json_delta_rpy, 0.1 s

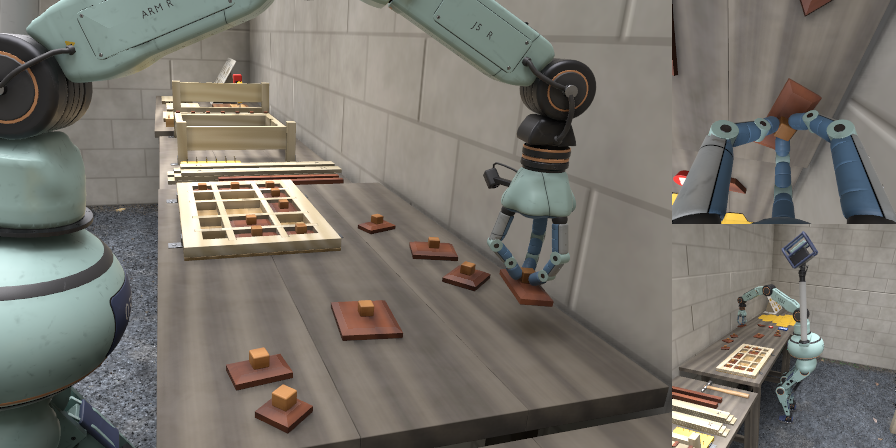R 604 -172 88, 0 0 -100, 95 -30 0, 15, tips 0 -14 143, 15 6 144, -15 7 144. Base. Camera 125 -785 388, 29 90 -32, 96 -29 4

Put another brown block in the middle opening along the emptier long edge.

{"arm": {"position": {"x": -4.4, "y": 6.4, "z": 0.1}, "grip": 0.00}}
